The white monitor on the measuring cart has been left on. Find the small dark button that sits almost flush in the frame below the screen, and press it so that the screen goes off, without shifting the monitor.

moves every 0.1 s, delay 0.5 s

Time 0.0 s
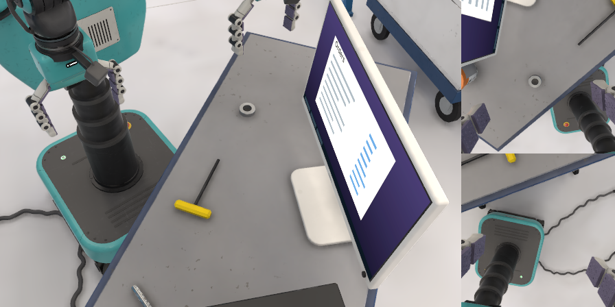C551 R443642384500600500420500440116e393511438 L523633426500600500420500440116e466513489

R499499501 L499498501
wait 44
R499501500 L499502500
R499508500e502510498 L499508500e502510498
R499517500e502519498 L499517500e502519498
R500526501e503527497 L500526501e502527497
R500530501e503530497 L500530501e503530497
R499530501e504530496 L499531501e503530497
R499528501e502529498 L499528501e502529498
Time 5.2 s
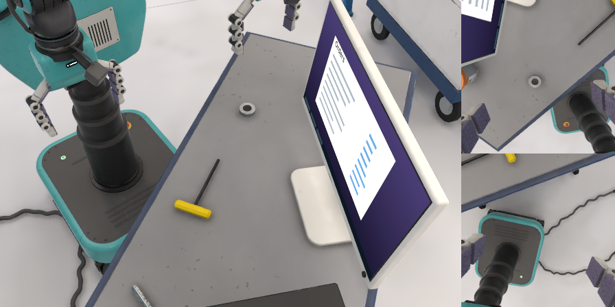C551 R443642384500600500420500440116e393512438 L523633426500600500420500440116e466513489

R499526500e501528499 L499526501e501529499
R499526501e501529499 L499526501e501529499
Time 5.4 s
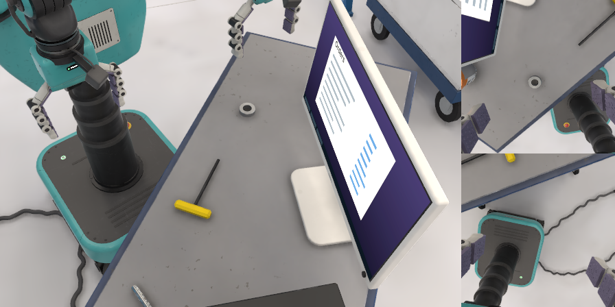C551 R443645384500600500420500440116e393514437 L523636426500600500420500440116e466515489

R499525501e500529500 L499525501e500529499
R499521501e497528503 L499521500e498528502
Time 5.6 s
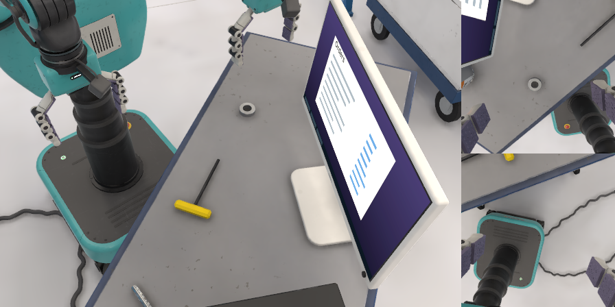C551 R443650384500600500420500440116e394518437 L523641426500600500420500440116e466519488

R499513500e497520503 L499513500e498520502
hold
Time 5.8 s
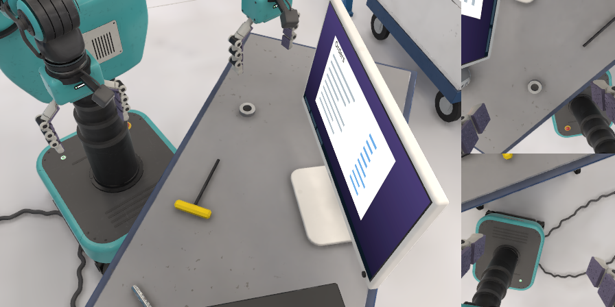C551 R443654384500600500420500440116e394523437 L523646426500600500420500440116e467524488

hold
hold
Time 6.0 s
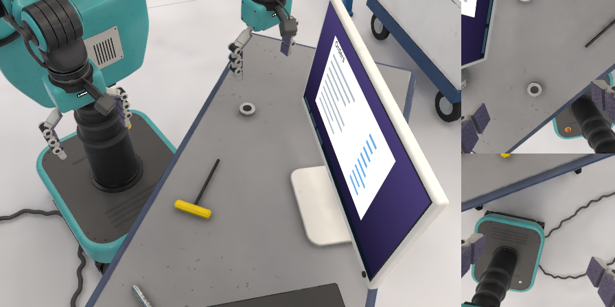C551 R443659384500600500420500440116e394527437 L523650426500600500420500440116e466528488

R500500501
hold
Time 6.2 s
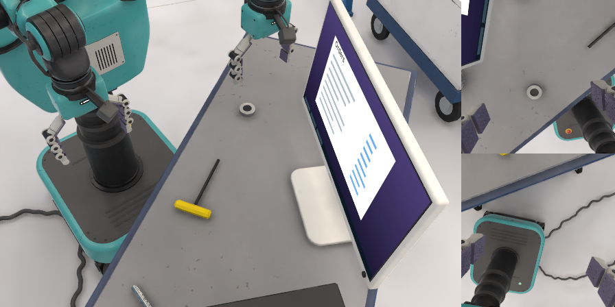C551 R443663384500600500420500440116e394531437 L523654426500600500420500440116e466533488

hold
hold
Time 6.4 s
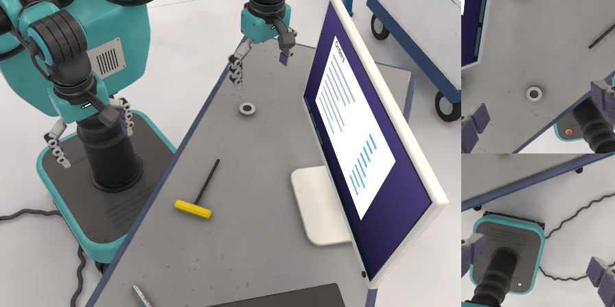C551 R443664384500600500420500440116e393534438 L523656426500600500420500440116e466535489

L499499496499498499460
L498500490497496498460
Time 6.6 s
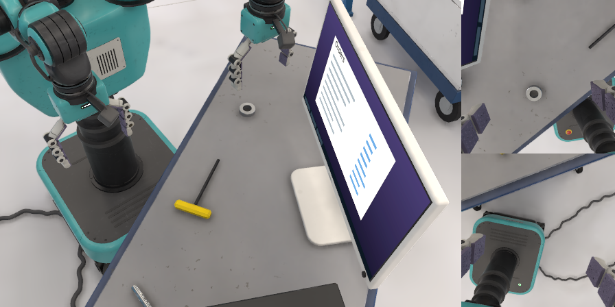C551 R443664384500600500420500440116e393534438 L523656426500600500420500440116e466535489

L496501477494491496460
L495502465490487494460
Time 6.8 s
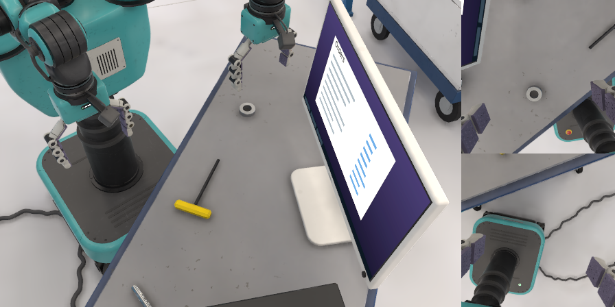C551 R443665384500600500420500440116e393534438 L523656426500600500420500440116e466535489

L496502454488483493460
L497502448487482492460
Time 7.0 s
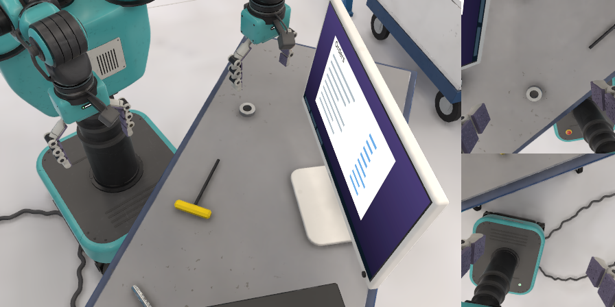C551 R443665385500600500420500440116e393534438 L523656426500600500420500440116e466535489

L500502444487481492460
L502502443486481491461
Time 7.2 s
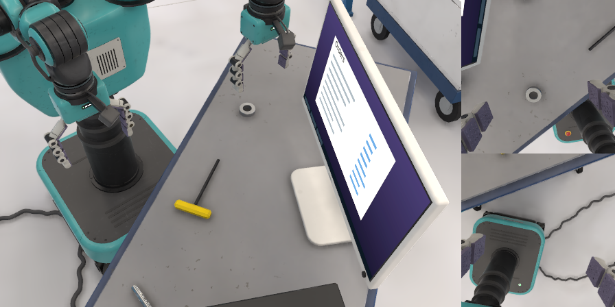C551 R443665385500600500420500440116e393534438 L522656425501600499421500439102e466535489

L505501442486481491500
L506501442486481491500
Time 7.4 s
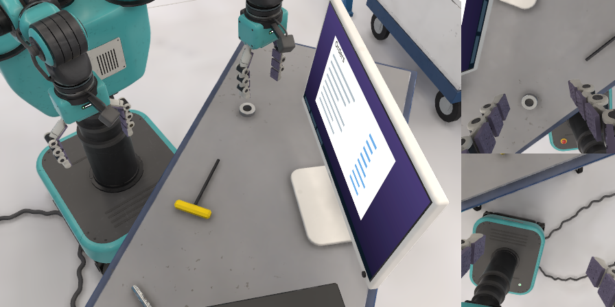C551 R443665385500600500420500440116e393534438 L522657421503600495425500434076e465535488

L509501443486481491500
L511501443486480492500
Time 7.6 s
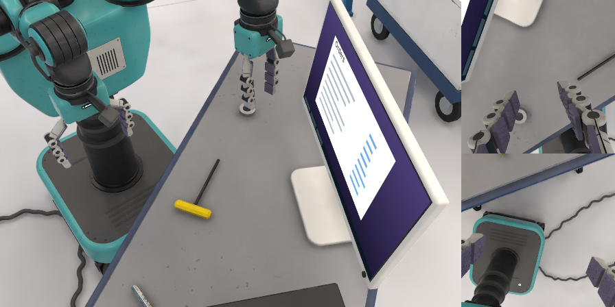C551 R443665385500600500420500440116e393534438 L521657413508599489431498427038e465536486

L513500444486480491500
L514500444486481491500
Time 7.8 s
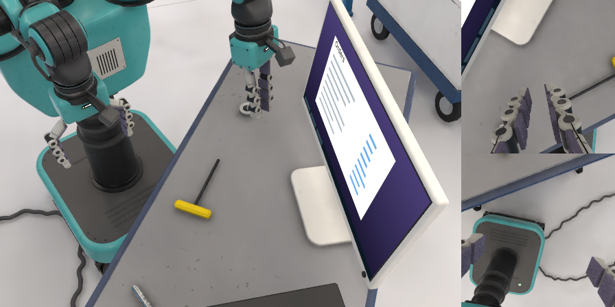C551 R443665384500600500420500440116e393534438 L522658404514598484439496421011e465537482

L516500445486481491500
L518501445486481491500
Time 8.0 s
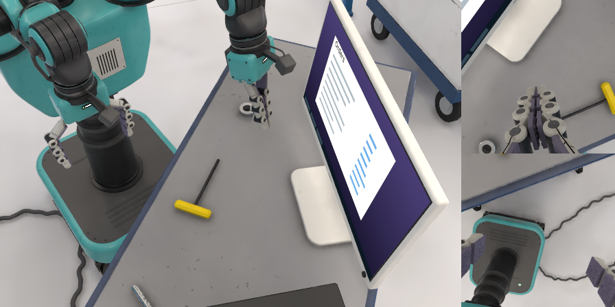C551 R443665384500600500420500440116e393534438 L523658394521595479447492415000e465539479

L520502446486481491500
L522502447486481491500
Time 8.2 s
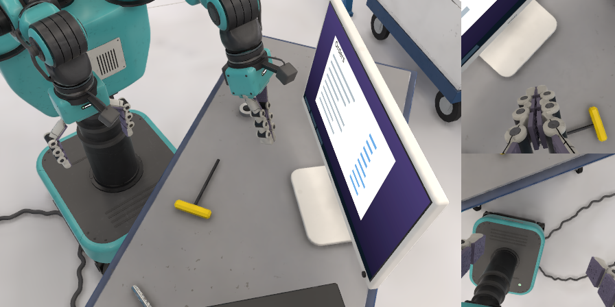C551 R443665384500600500420500440116e393534438 L524659385528593474456488411000e465541474

L523503448486481491500
L525504449486481491500
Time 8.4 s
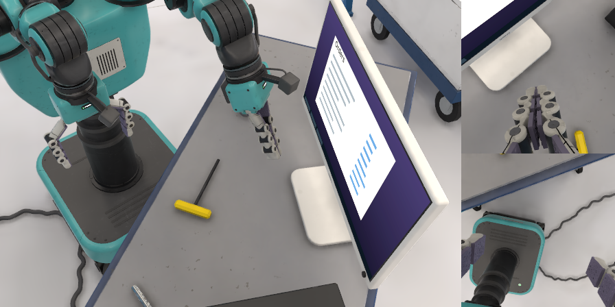C551 R443665384500600500420500440116e393534438 L526659376535589471466484408000e466544469

L527506450486481491500
L529507452486481491500
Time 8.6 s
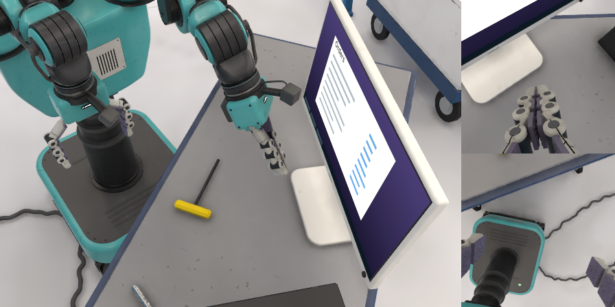C551 R443665384500600500420500440116e393534438 L529659368542585469474478406000e466548464

L531509457486481491500
L531511462487481491500
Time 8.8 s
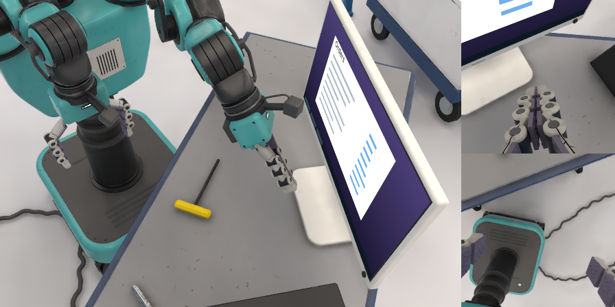C551 R443665384500600500420500440116e393534438 L532660359549581468483472405000e467552459

L530512470488483492500
L527512478489485493500
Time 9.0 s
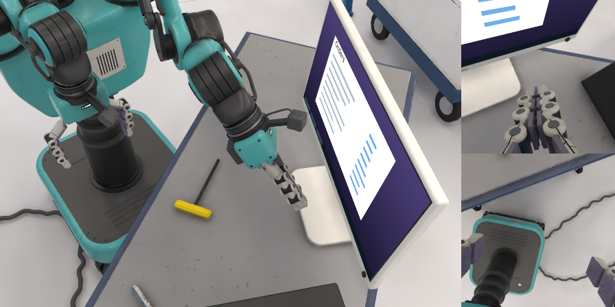C551 R443665384500600500420500440116e393534438 L536661351556576467492466406000e467558453

L520509488492489494500
L514506494495493496500
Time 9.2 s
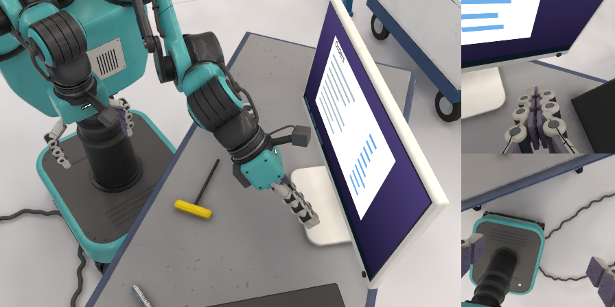C551 R443665384500600500420500440116e393534438 L540662343562571468500459409000e468565447

hold
hold
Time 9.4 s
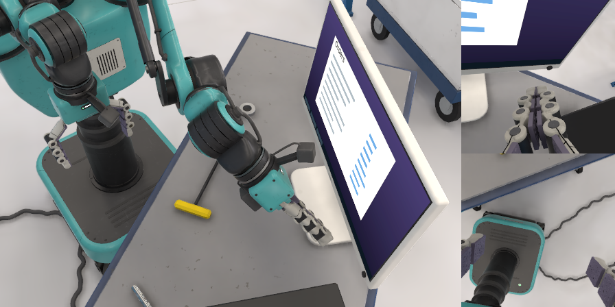C551 R443665384500600500420500440116e393534438 L545664336568566470507453412000e469574442

L502499501499499499500
hold
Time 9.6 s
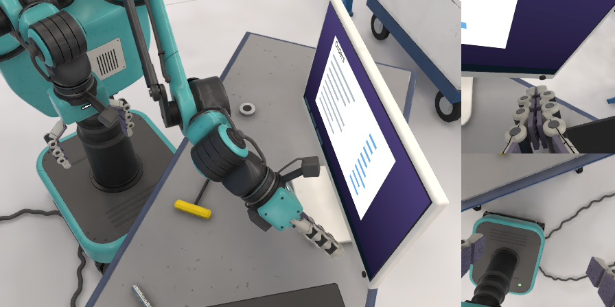C551 R443665384500600500420500440116e393534438 L549666331573562472513447416000e470582438

hold
hold
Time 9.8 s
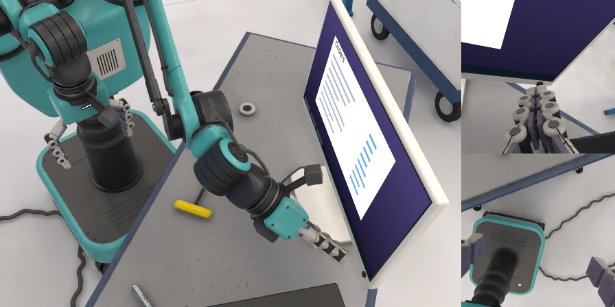C551 R443665384500600500420500440116e393534438 L552668330576559474516444419000e471586436

hold
hold
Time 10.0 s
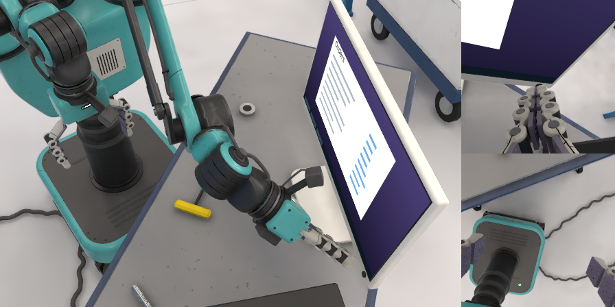C551 R443665384500600500420500440116e393534438 L552668330577558474516443419000e471588436

L499497502
hold
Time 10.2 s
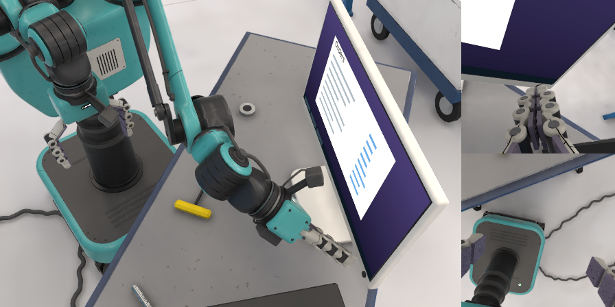C551 R443665384500600500420500440116e393534438 L553668330577558474516443420000e471588436

hold
hold
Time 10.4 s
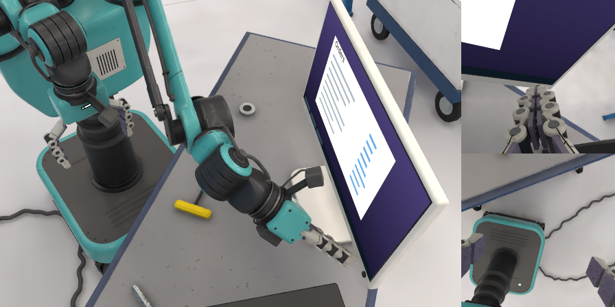C551 R443665384500600500420500440116e393534438 L553668330578558474516443420000e471588436

L500497501
hold
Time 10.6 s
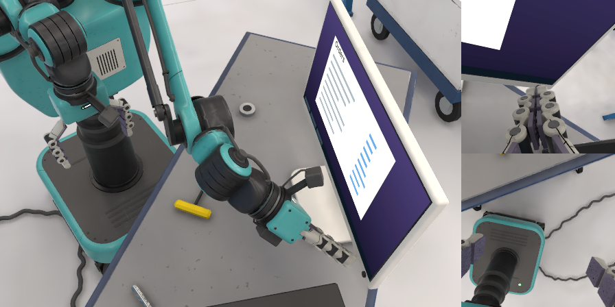C551 R443665384500600500420500440116e393534438 L553668330578558474516443420000e471588436

hold
hold
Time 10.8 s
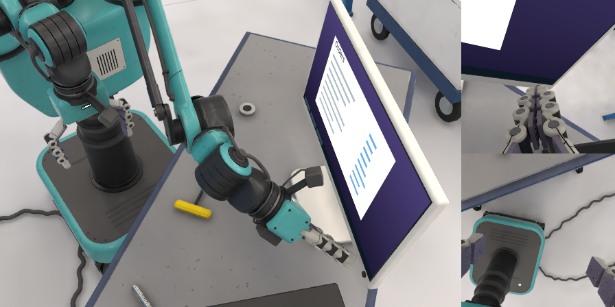C551 R443665384500600500420500440116e393534438 L553668330578558474516443420000e471588436

hold
L501502498
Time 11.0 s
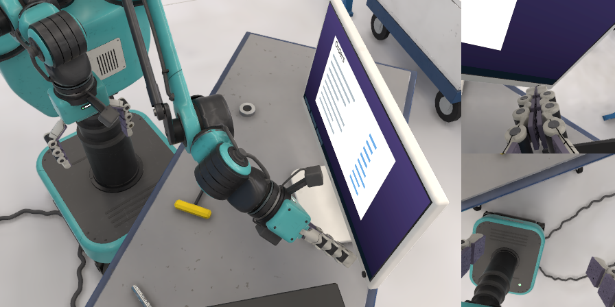C551 R443665384500600500420500440116e393534438 L553668330578558474516443420000e471588436

L502505496
L503509492
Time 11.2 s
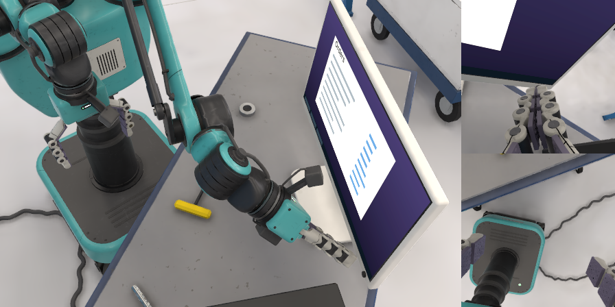C551 R443665384500600500420500440116e393534438 L553668330578558474516443420000e471587436

L504512490
L505512490
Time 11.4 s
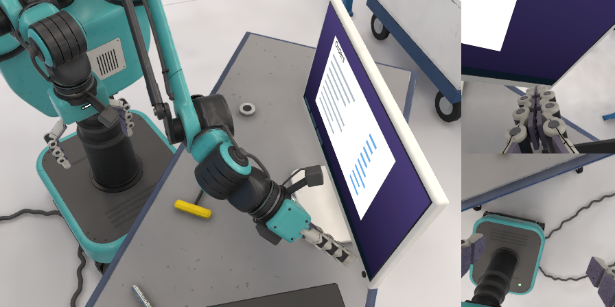C551 R443665384500600500420500440116e393534438 L553668330578558474516443420000e471587436

L506511492
L506509495
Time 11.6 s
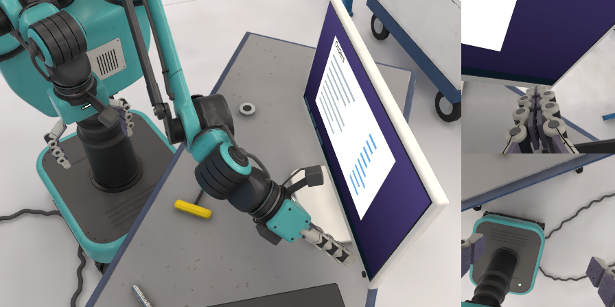C551 R443665384500600500420500440116e393534438 L553668330578558474516443420000e471588436

L506507498
L506505500
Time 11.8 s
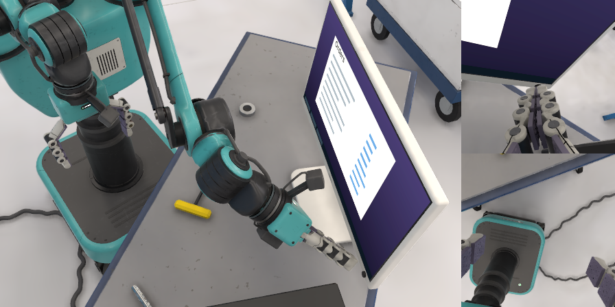C551 R443665384500600500420500440116e393534438 L553669329578558475516443420000e471590435

L505503501
L504502501
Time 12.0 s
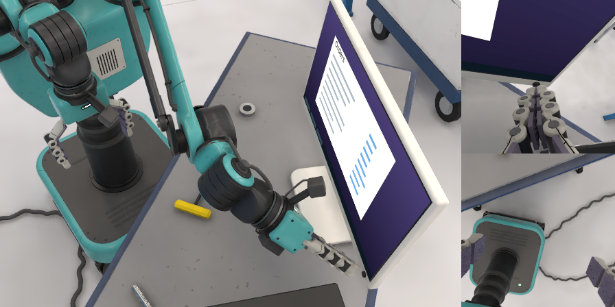C551 R443665384500600500420500440116e393534438 L554672327578558475516443420000e472594434

L503501501
hold
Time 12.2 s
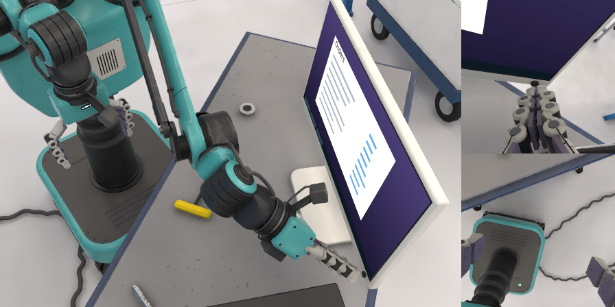C551 R443665384500600500420500440116e393534438 L555674325578558475516443420000e472597433

L502499502
hold
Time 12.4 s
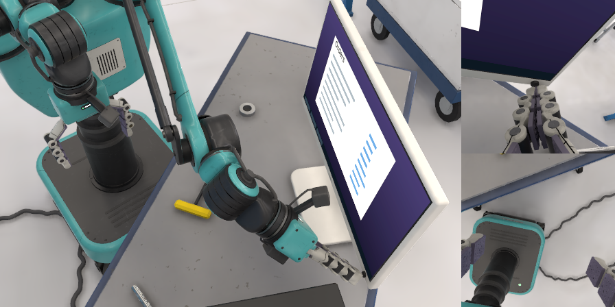C551 R443665384500600500420500440116e393534438 L556675325578558475516443420000e472599433

hold
hold
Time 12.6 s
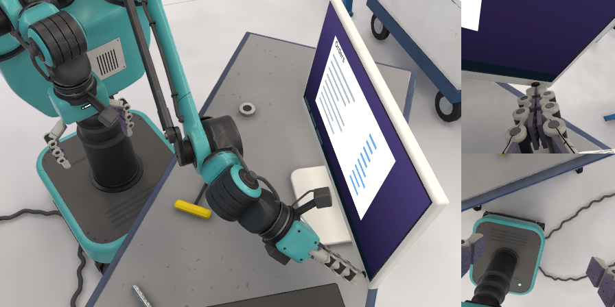C551 R443665384500600500420500440116e393534438 L557675325578558475516443420000e473600433

L497499501
L490498501500500500540
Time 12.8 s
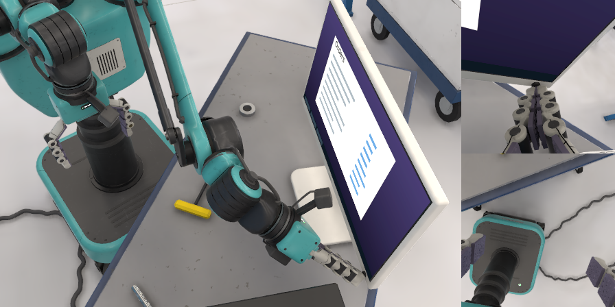C551 R443665384500600500420500440116e393534438 L557676325578558474516443420000e473600433

L479494504500500500540
L467488509500500500540
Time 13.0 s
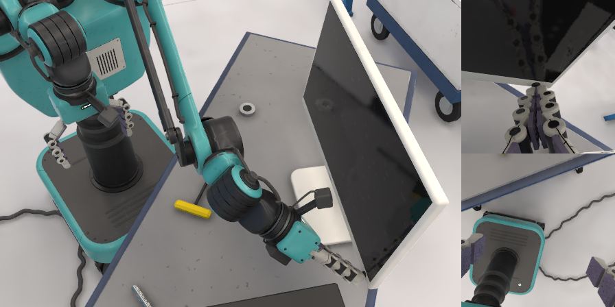C551 R443665384500600500420500440116e393534438 L557676325578558474516443420000e473600433

R499498501 L458481517500500500540
L452476525500500500540
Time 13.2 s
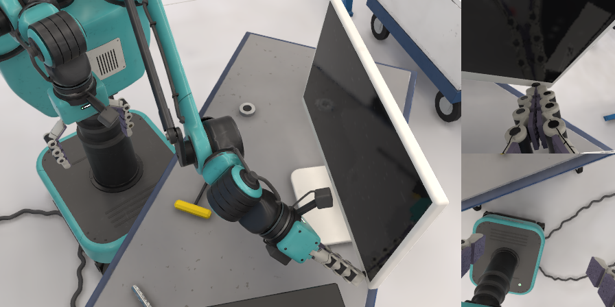C551 R443665384500600500420500440116e393534438 L557676325578558474516443420000e473600433

L455473530500500500540
L460474531500500500540
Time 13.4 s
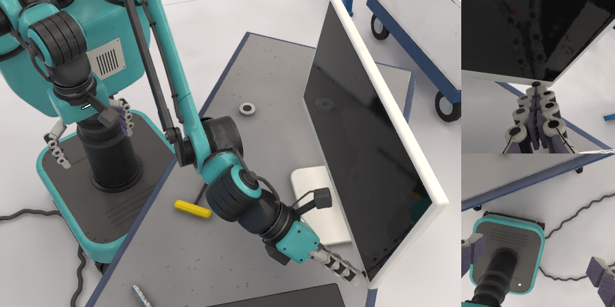C551 R443665384500600500420500440116e393534438 L556676325578558474516443420000e473600433

L470478527500500500540
L478483521500499501534
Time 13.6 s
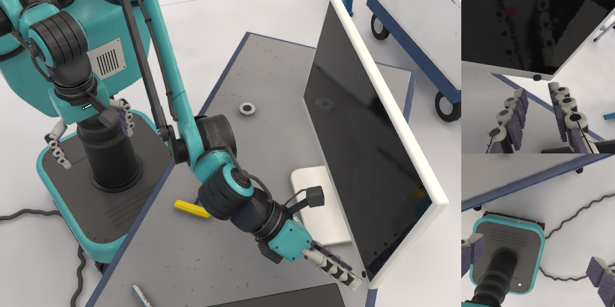C551 R443665384500600500420500440116e393534438 L552675326578558474516443420042e471596433

L487489513
hold
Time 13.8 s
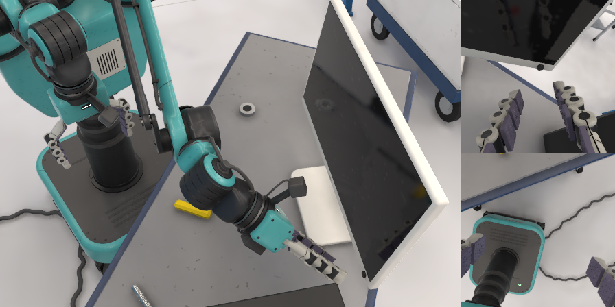C551 R443665384500600500420500440116e393534438 L545672329578557474516443420042e468588435

L498497503
hold
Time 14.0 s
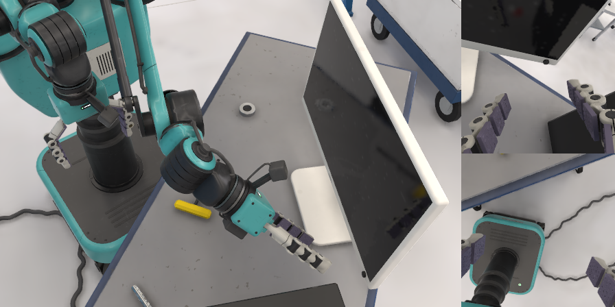C551 R443665384500600500420500440116e393534438 L538668334578557474515442420081e464580437

hold
hold
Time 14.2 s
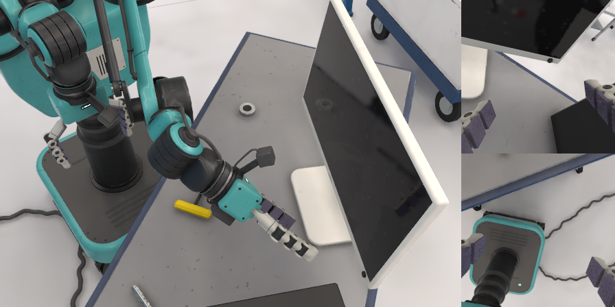C551 R443665384500600500420500440116e393534438 L534665338577557473515442420115e462574439

hold
hold
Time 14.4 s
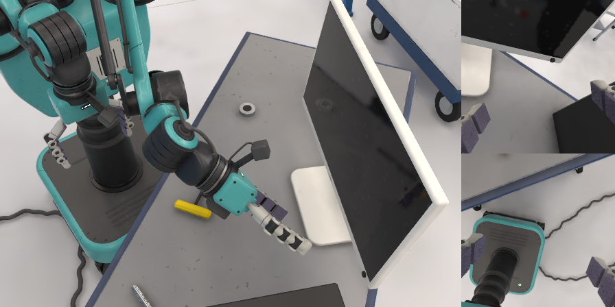C551 R443665384500600500420500440116e393534438 L533664339577558474516443420116e462573440

hold
hold
